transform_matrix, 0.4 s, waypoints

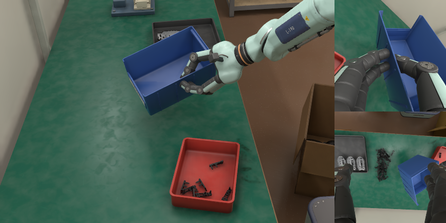R 651 -355 411, 0 0 -100, 0 100 0, 152, tips 0 -92 177, 15 90 178, -15 90 178. L 746 -113 209, 76 -30 -57, 20 -73 65, 0, tips 0 11 176, 15 -9 177, -15 -11 177. Camera 802 884 884, 1 -79 -62, -100 3 -5
right matrix: -1.000 0.002 -0.002 0.651 0.002 1.000 0.000 -0.355 0.002 0.000 -1.000 0.411; gripper: 0.152; thumb: 0.000 -0.092 0.177; index: 0.015 0.090 0.178; middle: -0.015 0.090 0.178
left matrix: 0.618 0.199 0.761 0.746 0.610 -0.731 -0.304 -0.113 0.496 0.652 -0.574 0.209; gripper: 0.000; thumb: 0.000 0.011 0.176; index: 0.015 -0.009 0.177; middle: -0.015 -0.011 0.177

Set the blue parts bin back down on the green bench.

right matrix: -1.000 0.002 -0.001 0.651 0.002 1.000 0.001 -0.355 0.001 0.001 -1.000 0.411
left matrix: 0.568 0.108 0.816 0.772 0.418 -0.892 -0.173 -0.126 0.709 0.439 -0.552 0.163; thumb: 0.000 -0.010 0.164; index: 0.015 0.002 0.173; middle: -0.015 0.005 0.171
